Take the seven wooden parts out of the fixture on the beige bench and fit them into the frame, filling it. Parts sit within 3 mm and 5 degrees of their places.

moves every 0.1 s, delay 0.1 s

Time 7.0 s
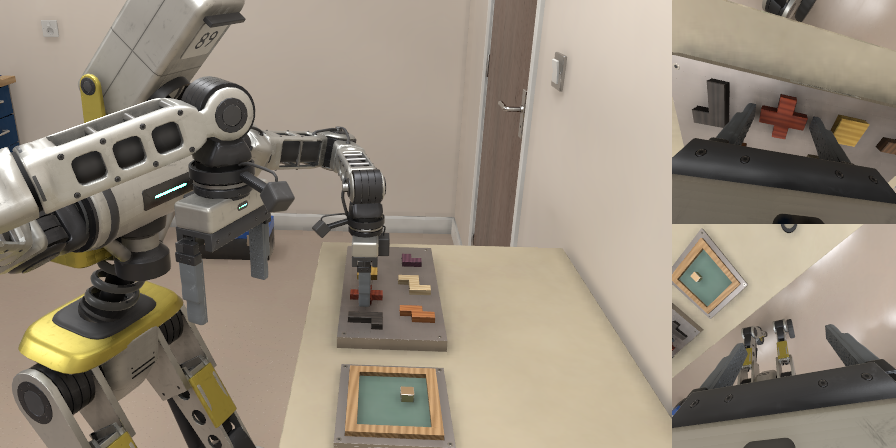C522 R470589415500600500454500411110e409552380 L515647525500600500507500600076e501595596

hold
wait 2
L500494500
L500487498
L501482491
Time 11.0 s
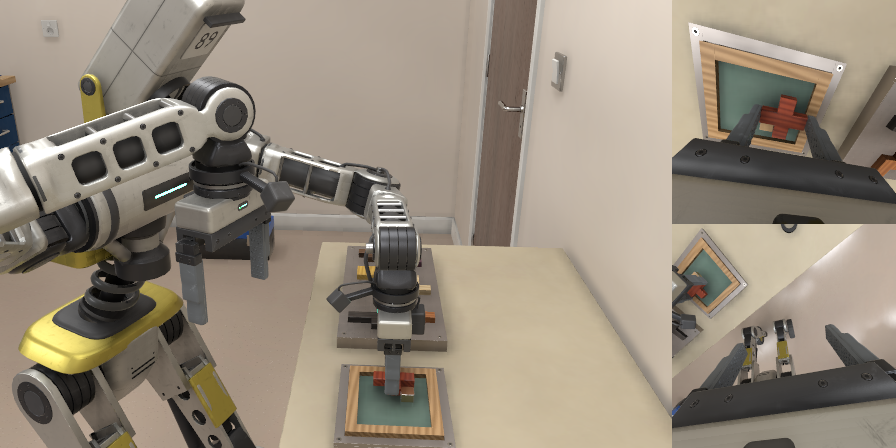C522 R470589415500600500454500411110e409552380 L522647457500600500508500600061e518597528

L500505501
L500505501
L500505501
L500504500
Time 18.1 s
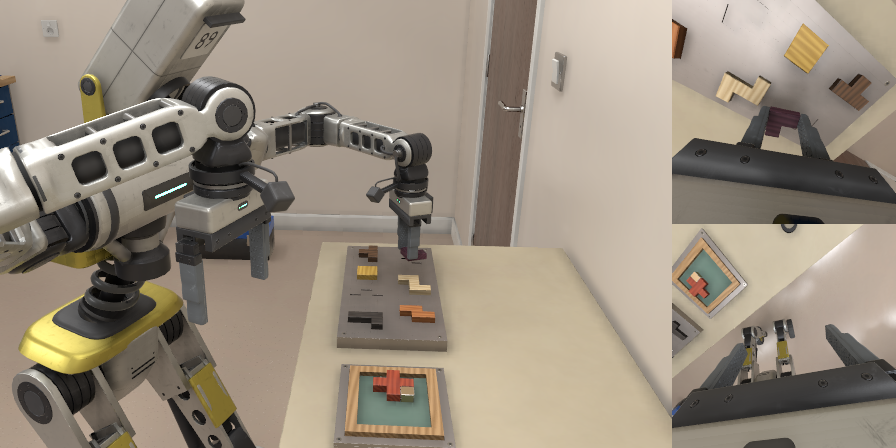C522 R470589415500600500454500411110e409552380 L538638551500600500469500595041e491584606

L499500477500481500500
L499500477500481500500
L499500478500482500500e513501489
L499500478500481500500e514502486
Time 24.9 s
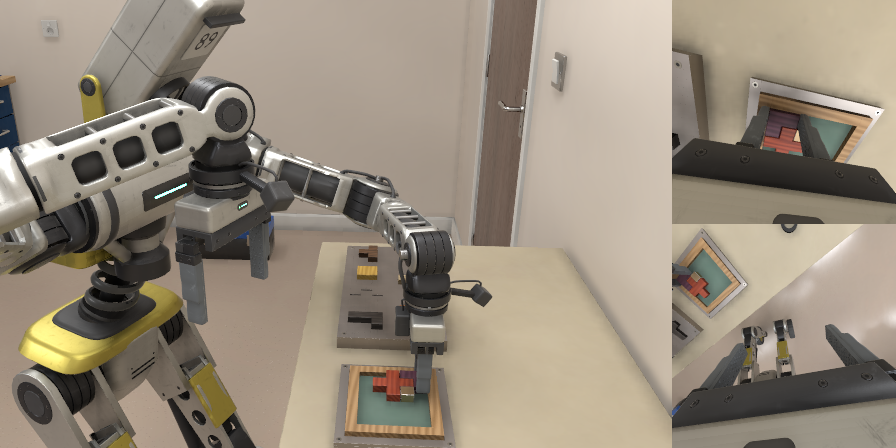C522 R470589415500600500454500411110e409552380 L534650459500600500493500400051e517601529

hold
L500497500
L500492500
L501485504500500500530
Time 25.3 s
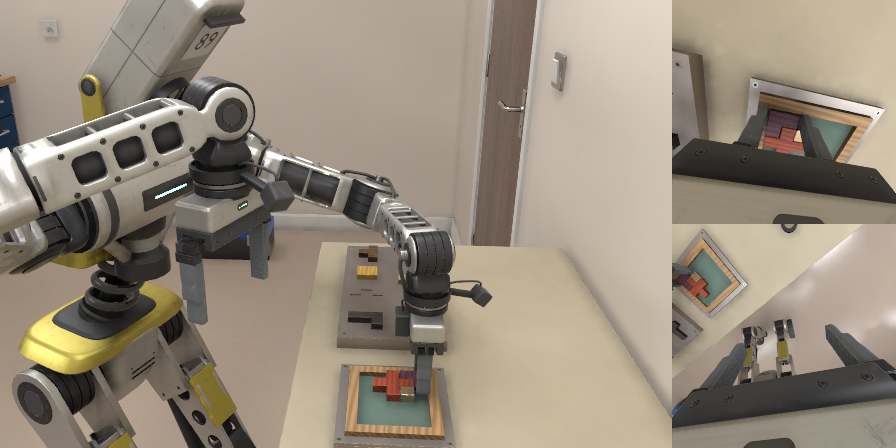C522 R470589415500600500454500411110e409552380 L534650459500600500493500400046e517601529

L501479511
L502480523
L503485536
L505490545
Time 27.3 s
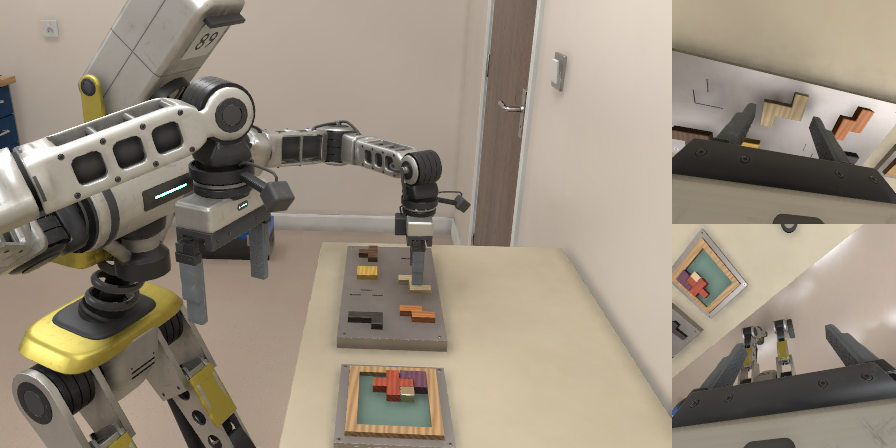C522 R470589415500600500454500411110e409552380 L541642535500600500493500400076e502591596

hold
hold
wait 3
L500502499
L500505499
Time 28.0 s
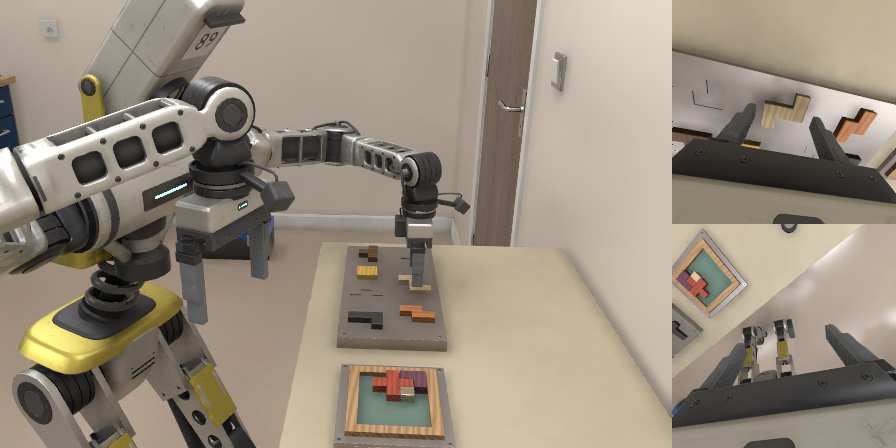C522 R470589415500600500454500411110e409552380 L541642536500600500493500400076e501592596

L500508500
L500508500
L500507500
L500506500
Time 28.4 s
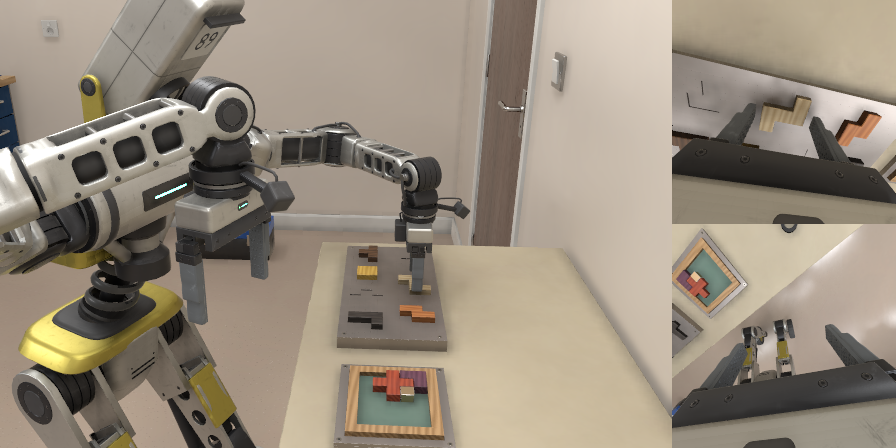C522 R470589415500600500454500411110e409552380 L541645535500600500493500400076e501592596

L500504500
L500502500
L500501500
L500501500500500500477
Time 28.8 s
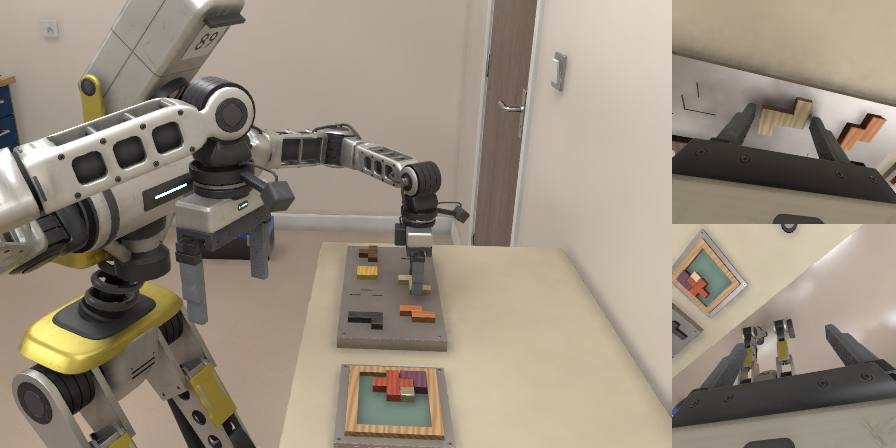C522 R470589415500600500454500411110e409552380 L541647535500600500493500400076e501593596

hold
hold
hold
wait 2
L500493500
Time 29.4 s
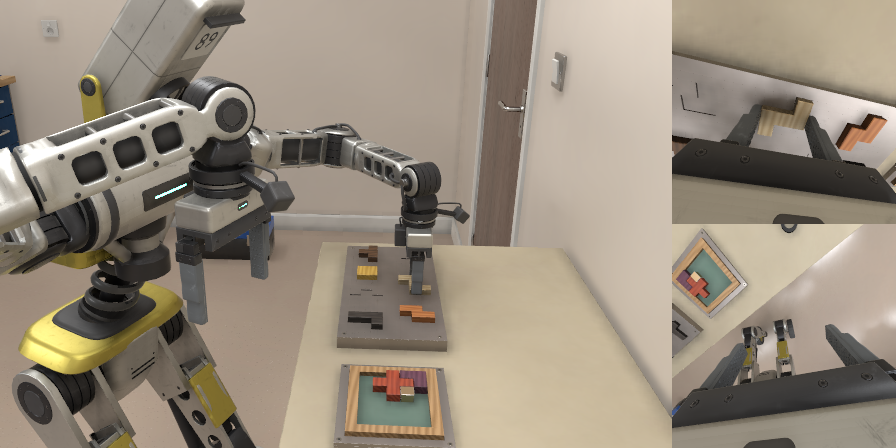C522 R470589415500600500454500411110e409552380 L541647535500600500493500400062e501593596

L500487499500501500500
L499481493500504500500
L498480484500508500500e509495491
L496484474500512500500e514499483
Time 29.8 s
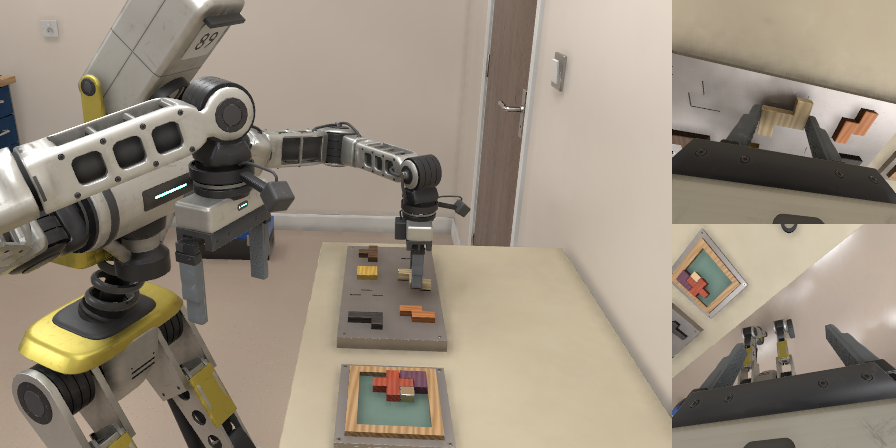C522 R470589415500600500454500411110e409552380 L540642534500600500491500400062e502592595

L495492468500516500500
L494498464500518500500
L494499462500519500500
L494499462500519500500
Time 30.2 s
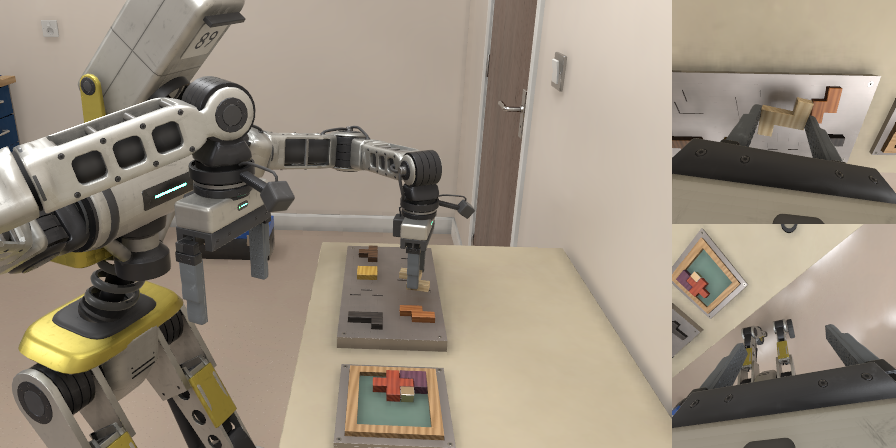C522 R470589415500600500454500411110e409552380 L539638521500600500469500405062e509593586

L494500462500519500500
L494501463500519500500
L495500463499519499500
L494500462499519499500
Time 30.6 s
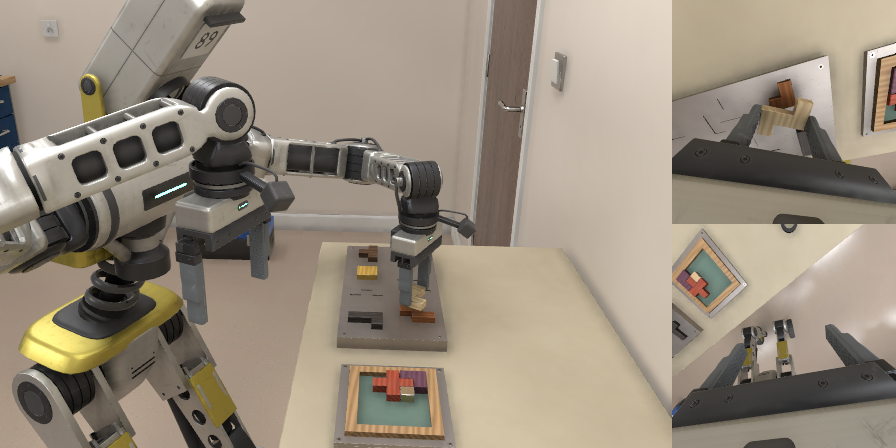C522 R470589415500600500454500411110e409552380 L536638505500600501443500418062e515596572

L494500462500519500500
L494500462500519500500
L494500462500519500500
L494500462500519500500
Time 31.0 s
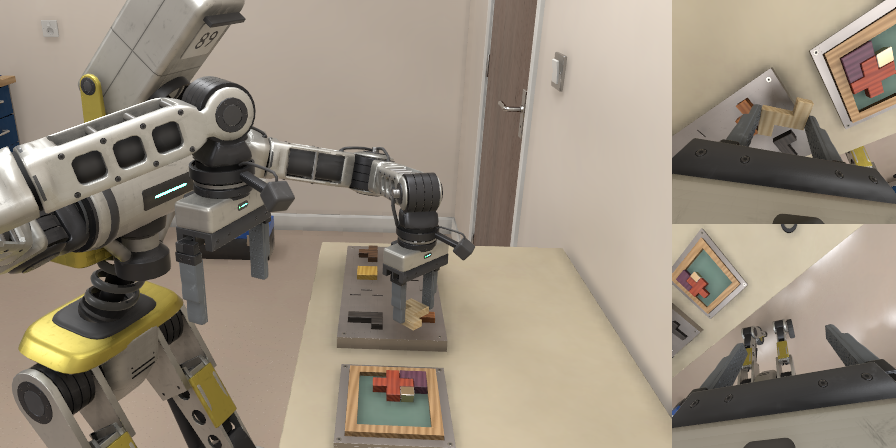C522 R470589415500600500454500411110e409552380 L534638488500600500422500437062e519597558

L494499462499519500500
L494500463499519500500
L494500463500519500500
L494500462500519500500
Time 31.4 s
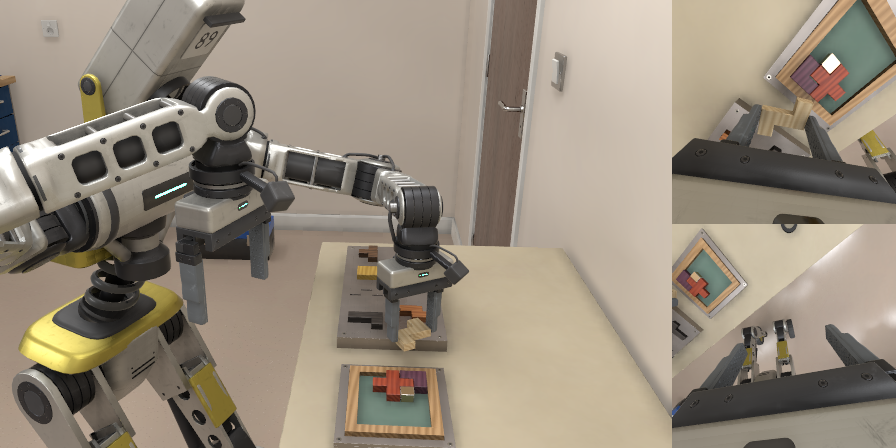C522 R470589415500600500454500411110e409552380 L531638472500600500407500462062e520596542

L494500462500518499500
L495500464499518499500
L495502466499517500500
L496505471500514500500
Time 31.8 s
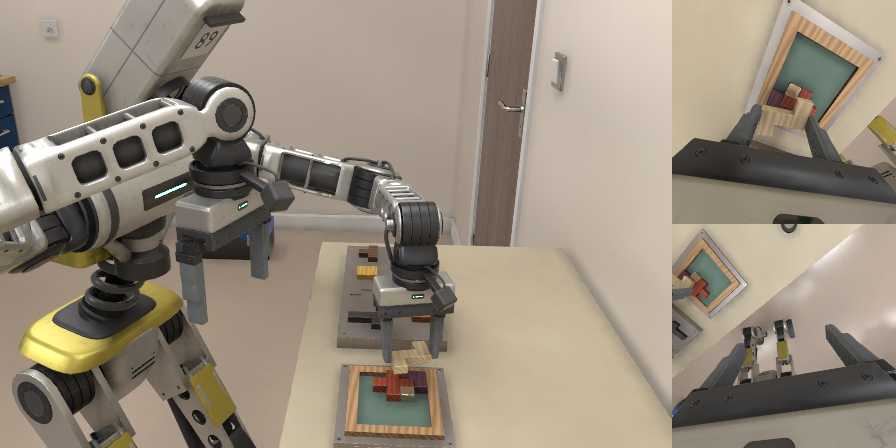C522 R470589415500600500454500411110e409552380 L529638456500600500401500489062e518594526

L496508477500511500500
L498509486499507500500
L499509494499504500500
L500508499
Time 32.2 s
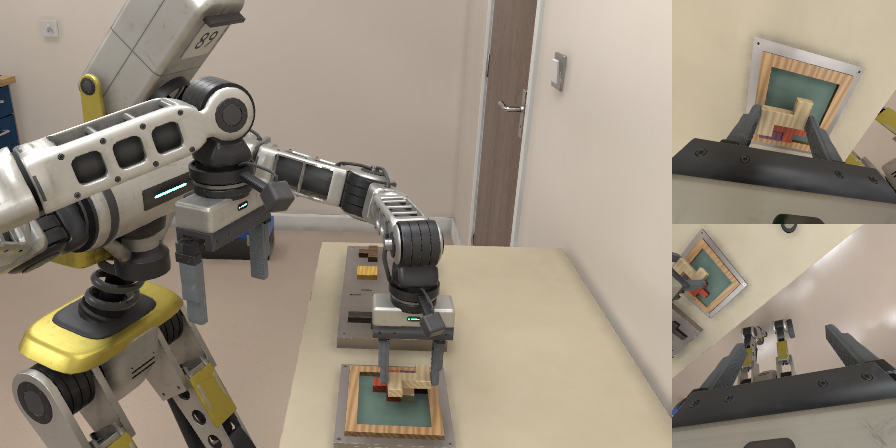C522 R470589415500600500454500411110e409552380 L527641446500600500400500507062e515593517

L500506499
L500504500
L500503500
hold
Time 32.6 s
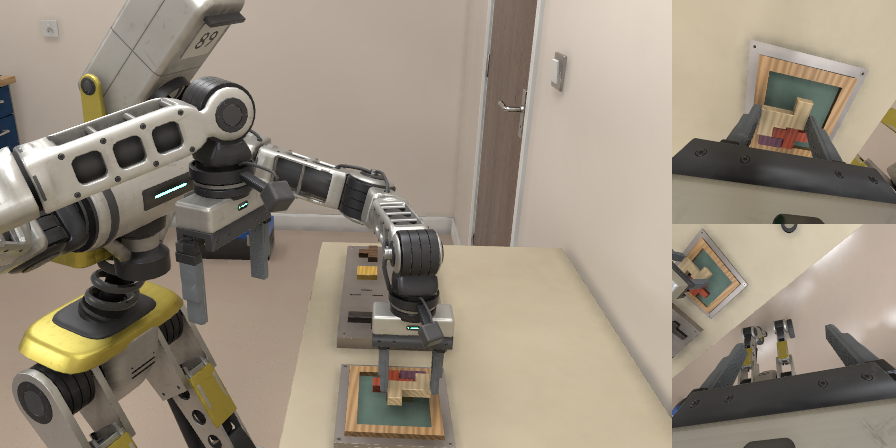C522 R470589415500600500454500411110e409552380 L527644445500600500400500508062e515595516

hold
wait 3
L500502499
L500504499
L500505499
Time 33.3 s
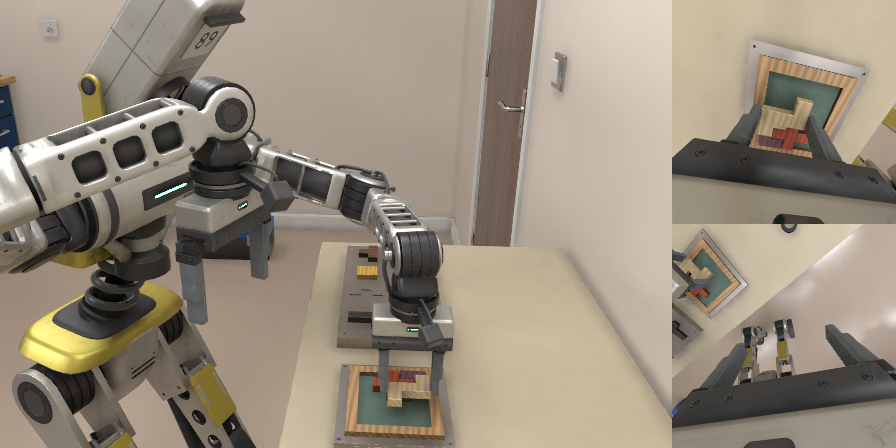C522 R470589415500600500454500411110e409552380 L527644445500600500400500508062e515595516

L500504499
L500504500
L500503500
L499503501
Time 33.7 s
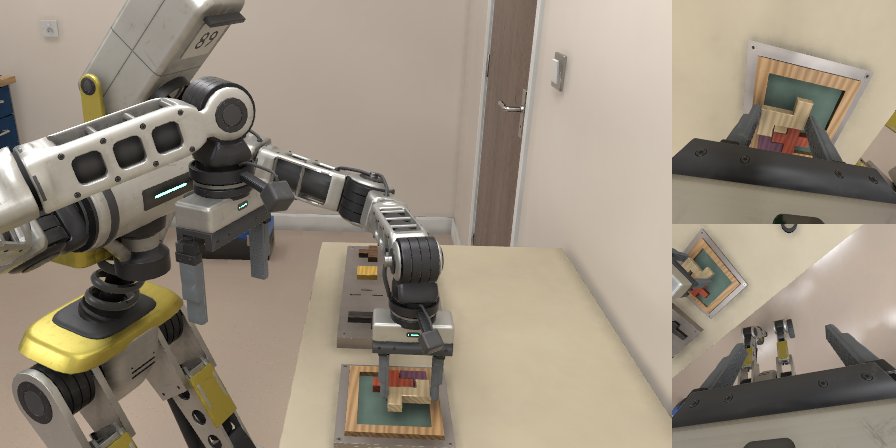C522 R470589415500600500454500411110e409552380 L527646445500600500400500508062e514596516

L498502501
L499503501
L500504500
L501505500
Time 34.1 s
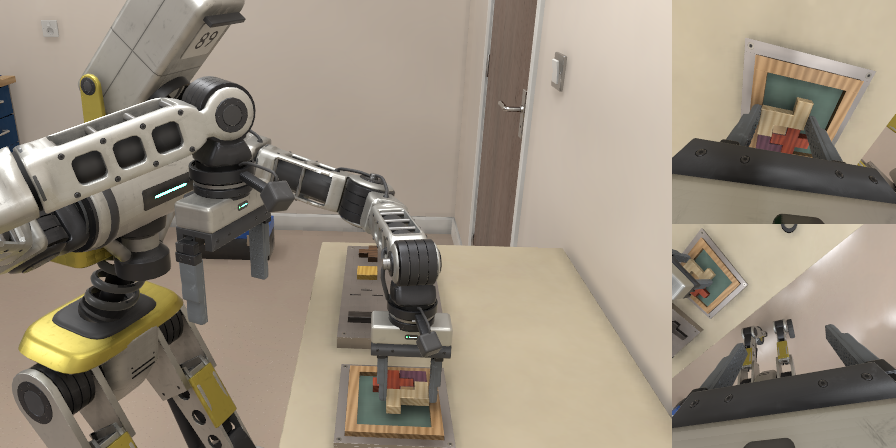C522 R470589415500600500454500411110e409552380 L527647445500600500400500508062e514596516

L501504500
L500504500
L500504500
hold
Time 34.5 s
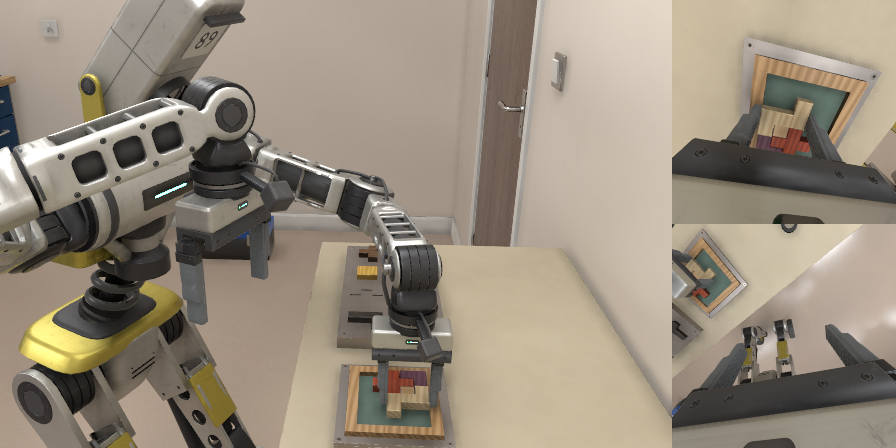C522 R470589415500600500454500411110e409552380 L527649445500600500400500508062e514597516

hold
hold
L500501500500500500510
L500501500500500500505
hold
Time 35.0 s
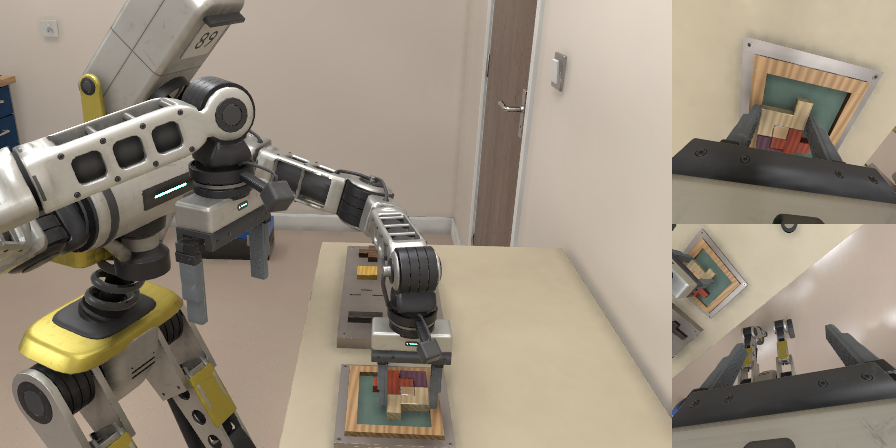C522 R470589415500600500454500411110e409552380 L527650445500600500400500508066e514597516

hold
L500498500
L500493500
L499486503500500500509
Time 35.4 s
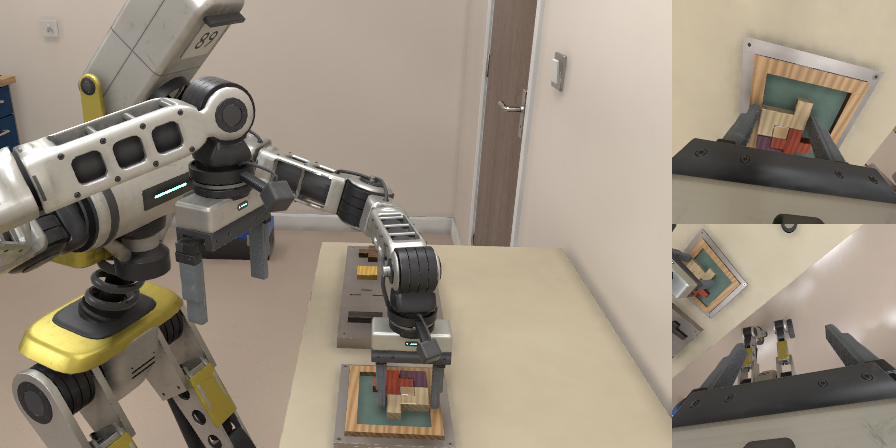C522 R470589415500600500454500411110e409552380 L527650445500600500400500508067e514597516

L498480509
L496480519
L494484531
L492489540
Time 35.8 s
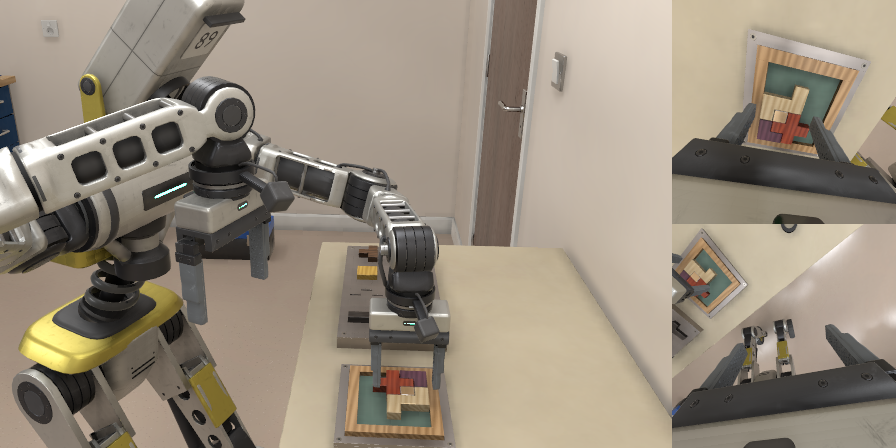C522 R470589415500600500454500411110e409552380 L526642449501600500400501508076e516595521

L490495546
L489499548501499501500
L489500549501499501500
L490500549
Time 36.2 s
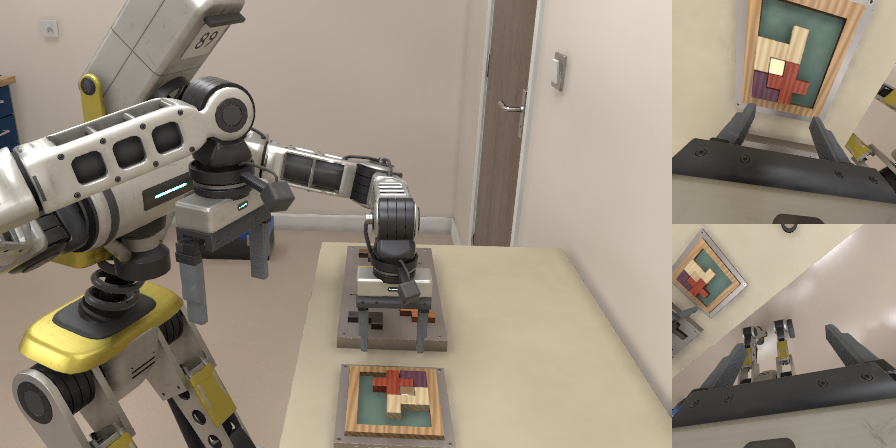C522 R470589415500600500454500411110e409552380 L522639468501600500400501507076e520596539

L489501549
L489501548
L490501544
L492502538
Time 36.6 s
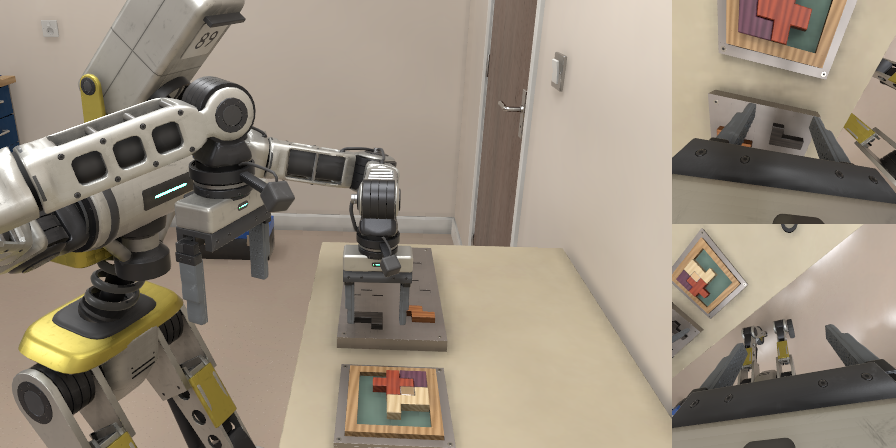C522 R470589415500600500454500411110e409552380 L517639489501600500400501507076e519596560

L493504530
L495505522
L498505513
L499505506
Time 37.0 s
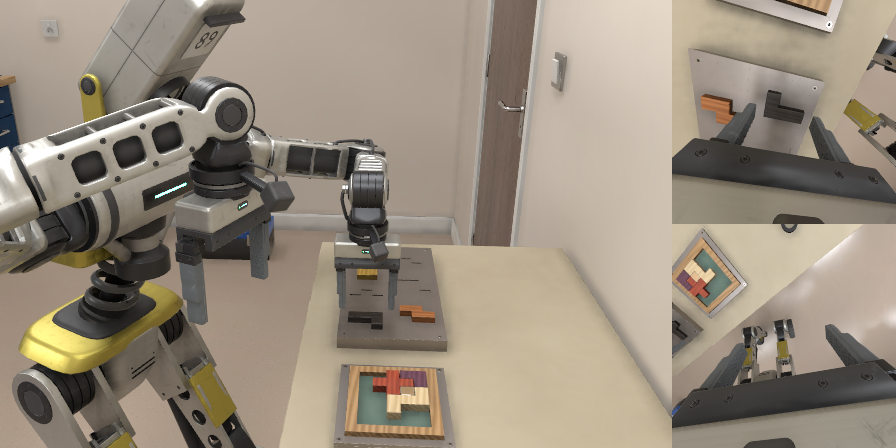C522 R470589415500600500454500411110e409552380 L514641502500600500400500507076e515596574

L499505502
L500503500
hold
hold
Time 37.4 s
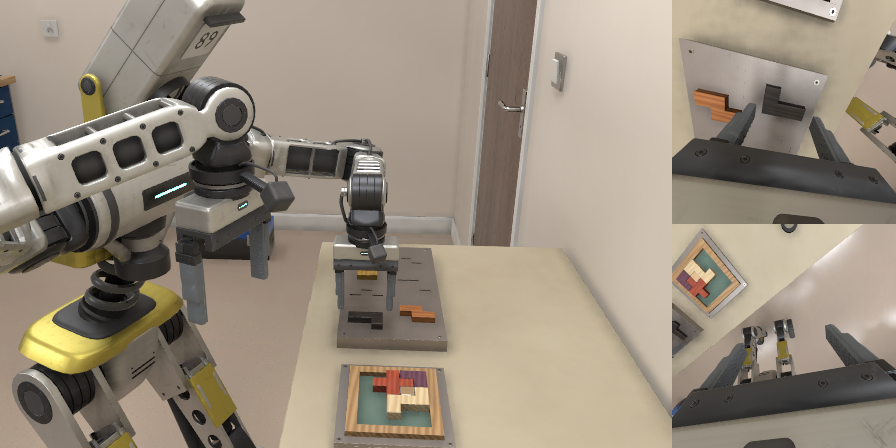C522 R470589415500600500454500411110e409552380 L514642504500600500400500507076e514596575

L500500500
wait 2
L500503500
L500505500
L501507500
L501508500
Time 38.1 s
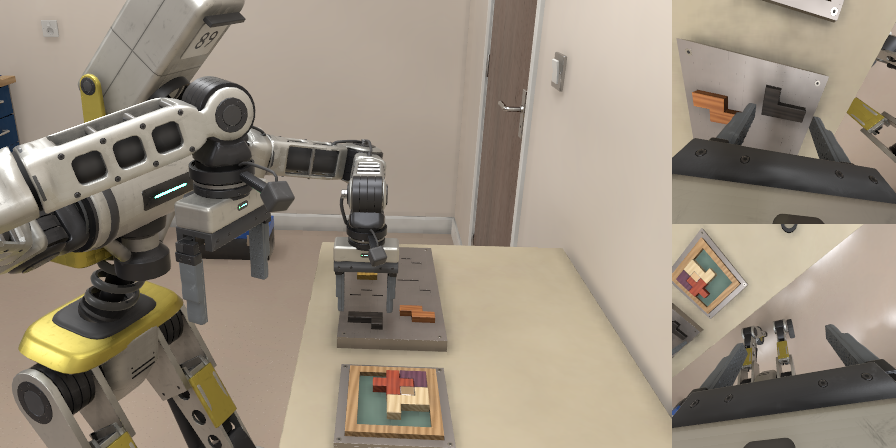C522 R470589415500600500454500411110e409552380 L514644504500600500400500507076e514597575

L500508500
L500506500
L500503500
L500502500
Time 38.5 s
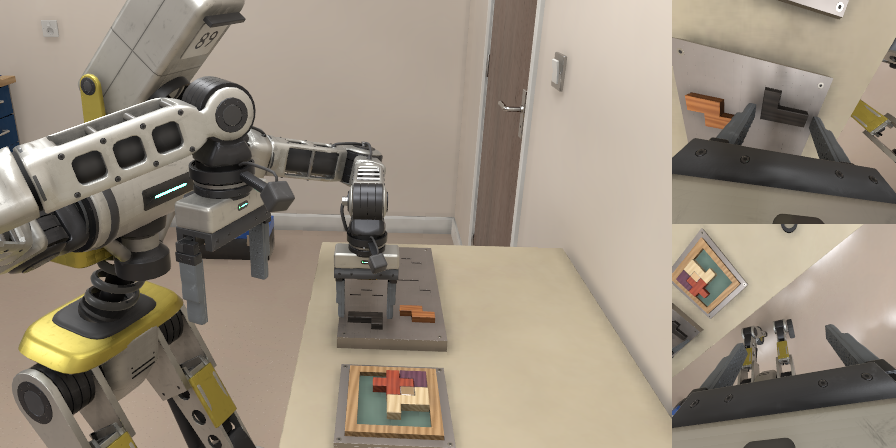C522 R470589415500600500454500411110e409552380 L514647504500600500400500507076e514598575

hold
hold
L500500500500500500477
hold
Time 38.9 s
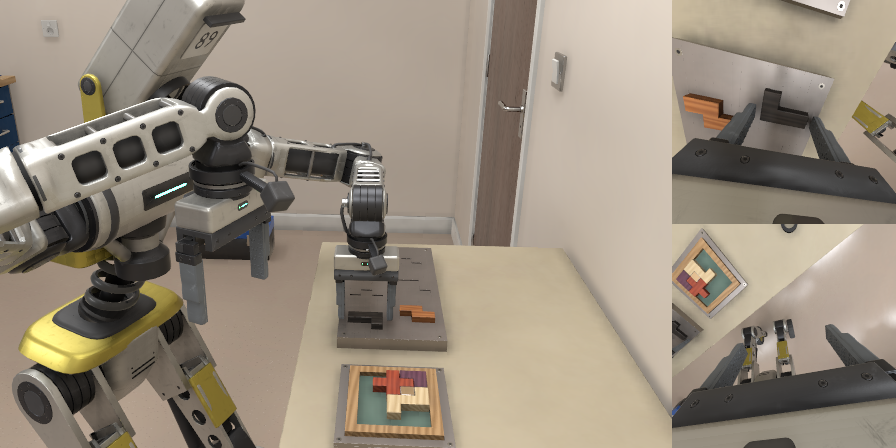C522 R470589415500600500454500411110e409552380 L514647504500600500400500507076e514598576

hold
hold
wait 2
L500493500
L500487499500499500500
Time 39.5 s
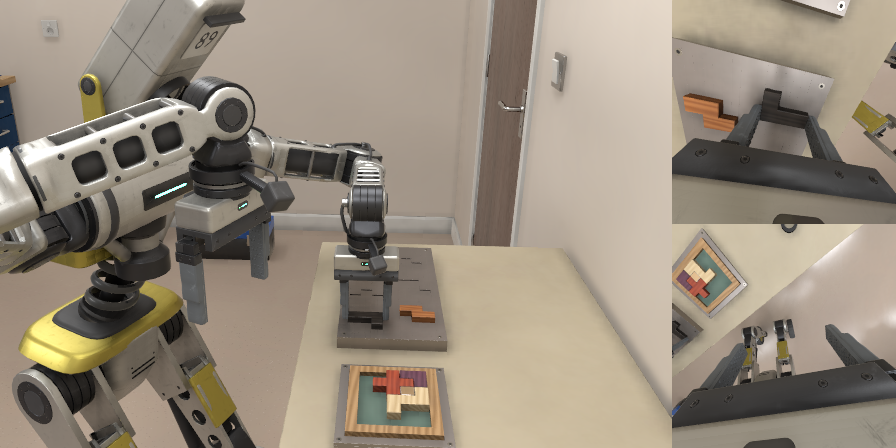C522 R470589415500600500454500411110e409552380 L514647504500600500400500507062e514598576

L500481496500496500500
L499480492500492500500
L499485487500487500500
L499492483500484500500
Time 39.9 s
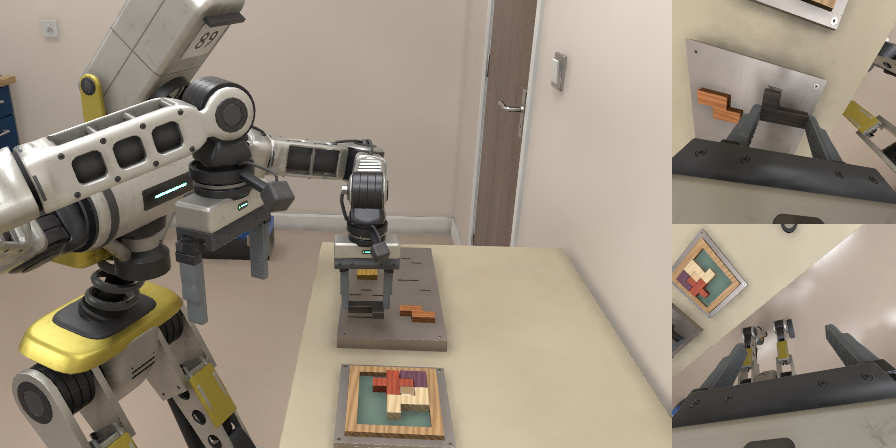C522 R470589415500600500454500411110e409552380 L514640502500600500400500501062e515596573

L500497481500482500500
L499499481500481500500
L499500481500481500500
L499500481500482499500
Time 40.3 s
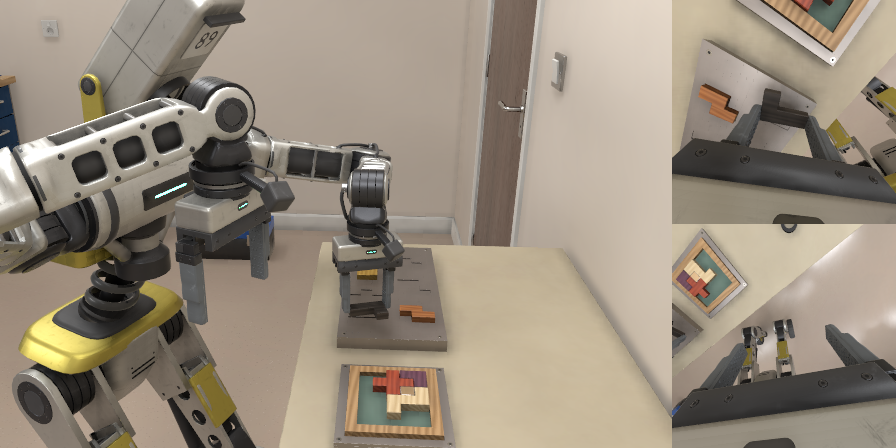C522 R470589415500600500454500411110e409552380 L514638494500600500403500475062e518597565

L499500481500482499500e504499480
L499500481499481500500e505490483
L499500480499481500500
L499500480500481500500
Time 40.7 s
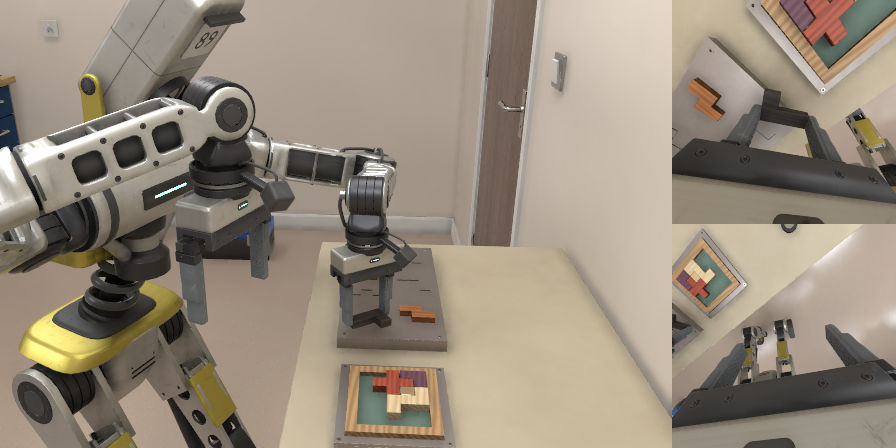C522 R470589415500600500454500411110e409552380 L513638486501600500414501449062e520595557

L499500481500481500500
L499500481499481500500
L499500481499481500500
L499500480500481500500
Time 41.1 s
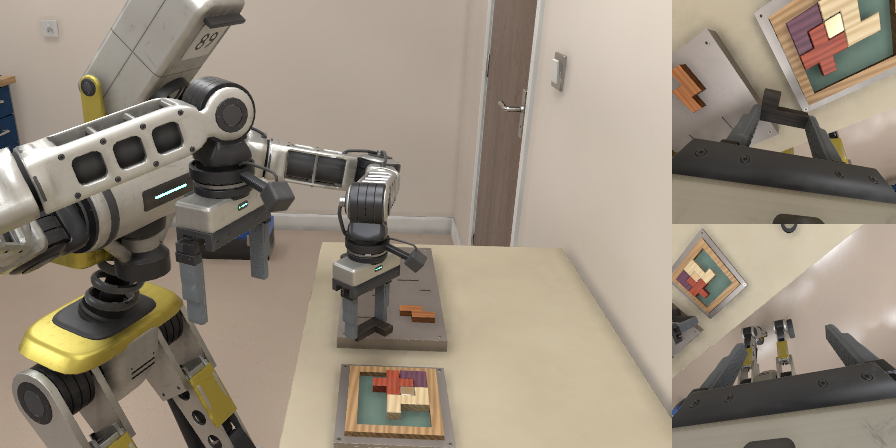C522 R470589415500600500454500411110e409552380 L513638478500600500432500427062e521595548

L499500480500481500500
L499500481500482500500
L500499481500482500500
L500499481500481500500
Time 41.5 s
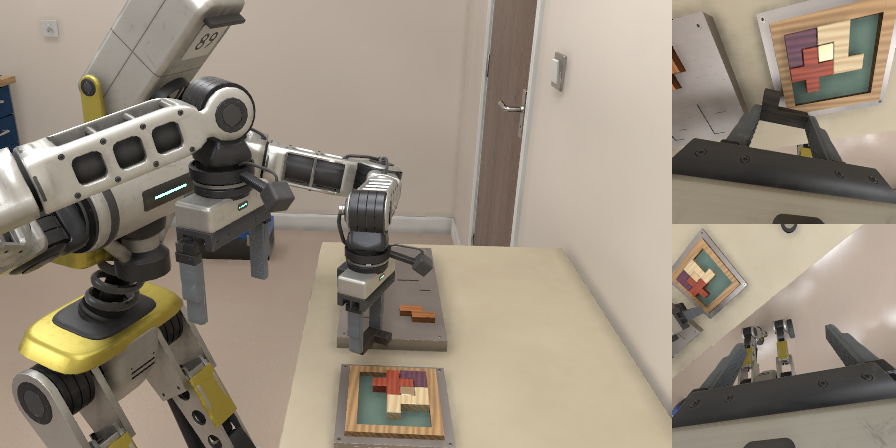C522 R470589415500600500454500411110e409552380 L513638469500600500455500411062e520596540

L499501481499482500500
L499502482499483499500
L499505485500486499500
L499508489500489500500
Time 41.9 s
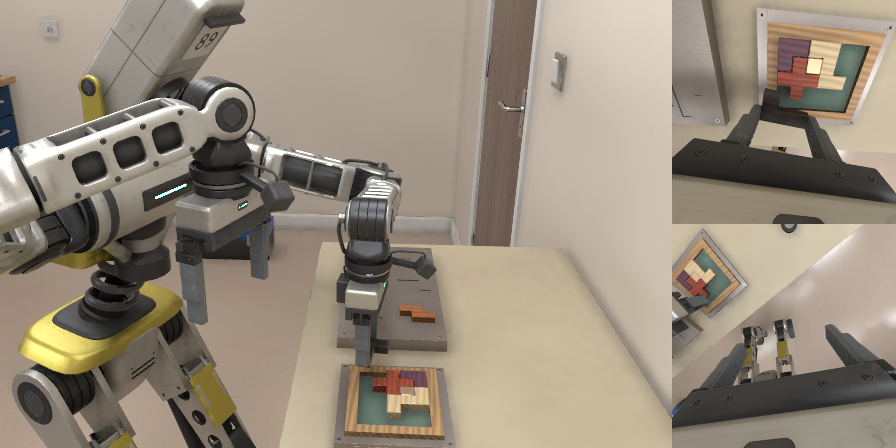C522 R470589415500600500454500411110e409552380 L512638461500600500481500402062e519596532

L499510494500493500500
L500509497500496500500
L500508499
L500506500
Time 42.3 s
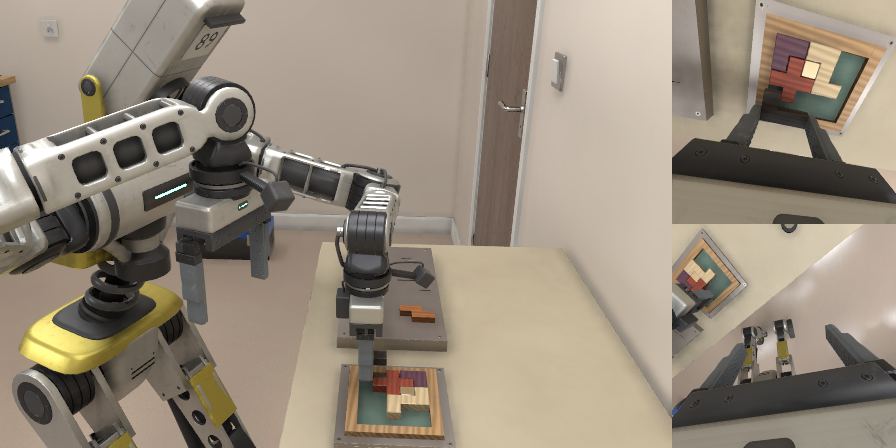C522 R470589415500600500454500411110e409552380 L512642458501600500493500400062e518598529

L500504500
L500503500
hold
hold
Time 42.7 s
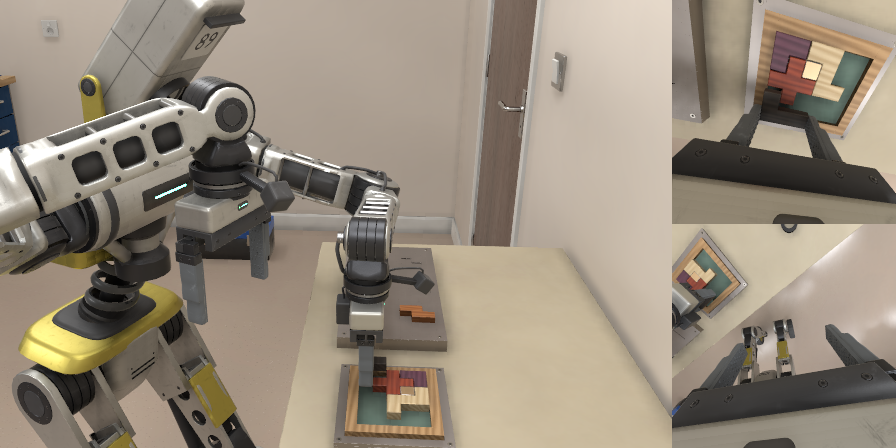C522 R470589415500600500454500411110e409552380 L512644458501600500493500400062e518599529

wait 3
L500502500
L500504500
L500505500
L500504500
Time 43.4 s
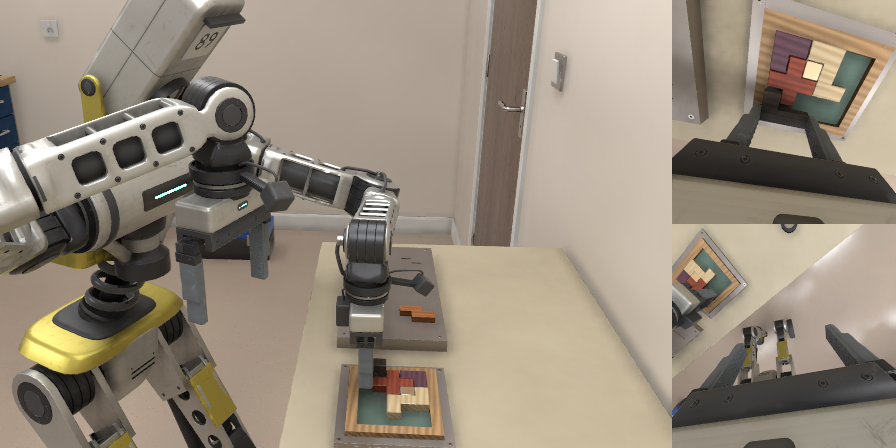C522 R470589415500600500454500411110e409552380 L512645458501600500493500400062e518599529

L500504500
L500504500
L501503499
L501502499
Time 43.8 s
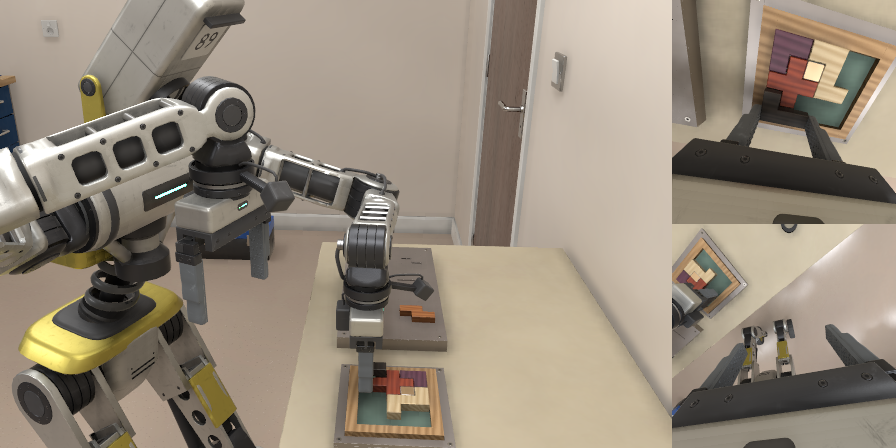C522 R470589415500600500454500411110e409552380 L512647458501600500493500400062e518600529

L500503499
L500504500
L500504501
L499504501
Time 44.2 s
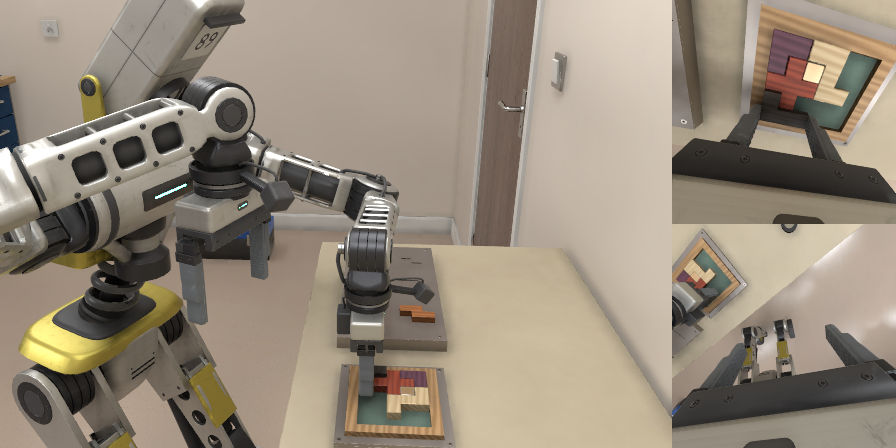C522 R470589415500600500454500411110e409552380 L512648457501600500493500400062e517601529

L499504501
L500504500
hold
L500501500
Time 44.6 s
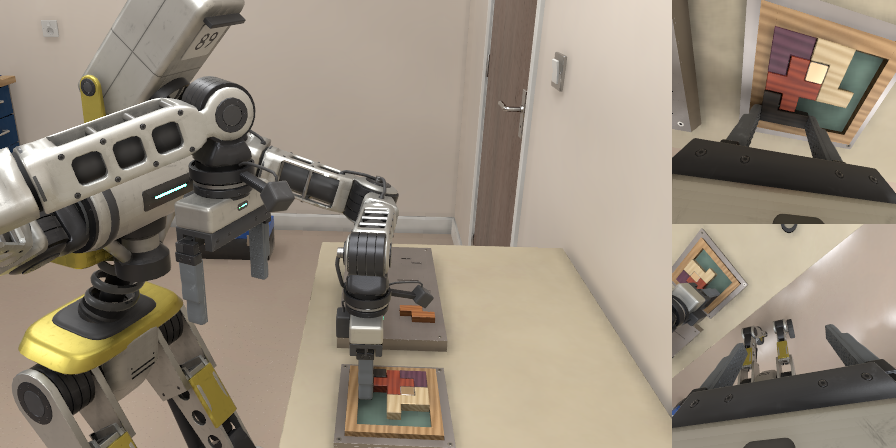C522 R470589415500600500454500411110e409552380 L512650458501600500493500400062e517602529

hold
hold
L500501500500500500510
L500501500500500500505
hold
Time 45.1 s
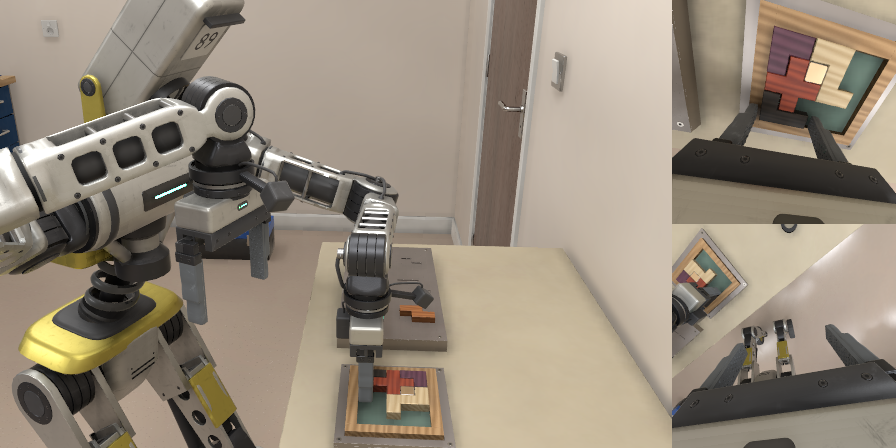C522 R470589415500600500454500411110e409552380 L512650458501600501493501400071e517602529

hold
L500498500
L500492500
L503484503499500500467
L507479509
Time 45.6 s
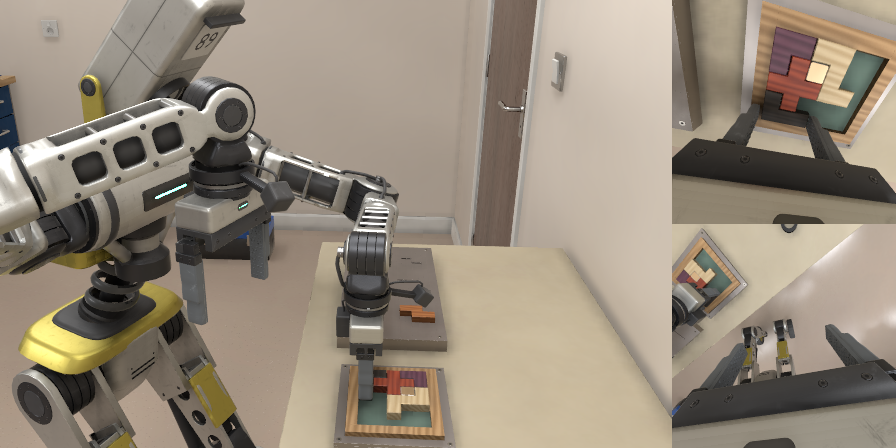C522 R470589415500600500454500411110e409552380 L512649458501600501493501400067e517601529

L513480520
L521484531
L527490538
L530496542
